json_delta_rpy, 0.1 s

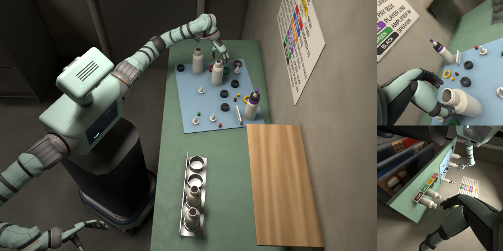R 406 -376 247, 84 9 -53, -10 99 0, 81, tips 13 -10 103, 18 89 104, 3 90 105. L 320 646 189, 0 0 -100, -100 10 0, 52, tips 12 -7 104, 20 -71 105, 6 -72 105. Base. Camera 791 -420 1306, -29 47 -83, 85 53 0

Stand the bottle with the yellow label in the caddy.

{"left": {"position": {"x": -0.1, "y": 0.0, "z": -7.9}}}
